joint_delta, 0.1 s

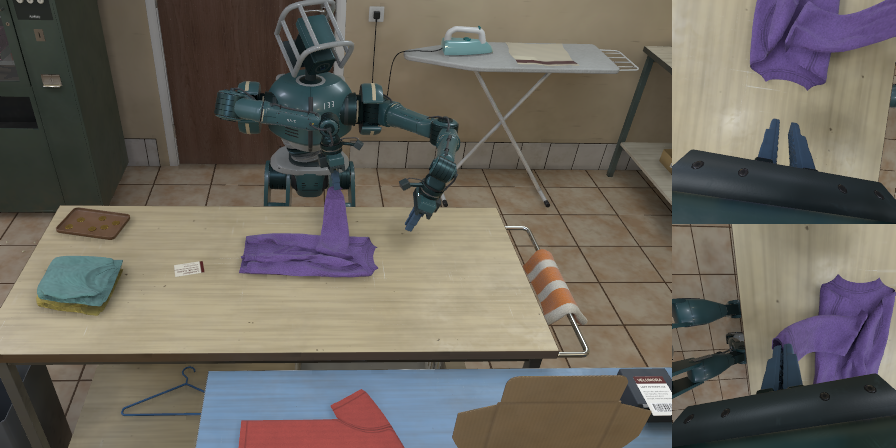R joints 117 6 -100 98 112 -72 -13, 375 82 1005, 8 13 -99, 97 20 11, 2. L joints 99 43 -91 59 113 -93 -77, 572 292 995, -3 -34 -94, -100 9 0, 14. Torso joints 340. Base. Camera 2000 -14 2050, -80 5 -59, 4 100 3

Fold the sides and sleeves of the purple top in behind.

R520511515464518467409499 L501499500499500499500500 B500500500
